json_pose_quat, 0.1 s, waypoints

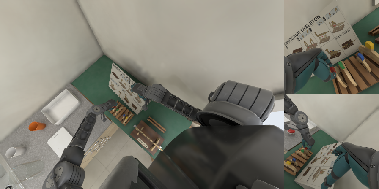R 343 -183 336, 0 0 -100, 100 0 0, 96, tips 15 -12 123, 21 106 124, 4 106 125, -13 107 122. L 485 -18 114, 0 0 -100, -1 100 0, 7, tips 15 -32 124, 15 -65 125, 7 -44 67, -10 -41 58. Base. Camera 193 -40 976, 20 -24 -95, -77 -64 0
{"right": {"position": [0.343, -0.183, 0.336], "rotation": [0.000, -0.707, -0.707, 0.000], "gripper": 0.096, "thumb": [0.015, -0.012, 0.123], "index": [0.021, 0.106, 0.124], "middle": [0.004, 0.106, 0.125], "ring": [-0.013, 0.107, 0.122]}, "left": {"position": [0.485, -0.018, 0.114], "rotation": [0.000, -0.004, 1.000, 0.000], "gripper": 0.007, "thumb": [0.015, -0.032, 0.124], "index": [0.015, -0.065, 0.125], "middle": [0.007, -0.044, 0.067], "ring": [-0.010, -0.041, 0.058]}, "base": [0.000, 0.000, 0.000]}

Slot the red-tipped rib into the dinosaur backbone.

{"right": {"position": [0.343, -0.183, 0.337]}, "left": {"position": [0.485, -0.017, 0.146], "rotation": [0.002, 0.000, 1.000, 0.001], "gripper": 0.000, "thumb": [0.015, -0.037, 0.123], "index": [0.016, -0.059, 0.123], "middle": [0.007, -0.044, 0.065], "ring": [-0.010, -0.041, 0.059]}}
